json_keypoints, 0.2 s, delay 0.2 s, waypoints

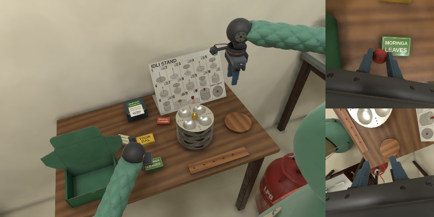R 621 -373 370, 0 0 -100, 89 -46 0, 46. L 675 82 73, 32 -17 -93, -48 -88 0, 30. Base. Camera 100 246 991, 63 -33 -71, -54 -83 -9
{"right": {"points": [621.4, -372.8, 490.2, 591.9, -357.9, 370.1, 650.8, -388.2, 370.2]}, "left": {"points": [636.6, 103.2, 185.0, 662.6, 60.3, 73.2, 686.7, 104.1, 73.1]}, "base": [0.0, 0.0, 0.000]}

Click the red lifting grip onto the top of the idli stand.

{"right": {"points": [621.7, -373.1, 489.8, 592.3, -358.3, 369.7, 651.2, -388.6, 369.8]}, "left": {"points": [645.1, 22.8, 237.2, 672.9, -11.6, 125.2, 685.2, 4.2, 125.2]}, "base": [0.1, 0.1, 0.001]}
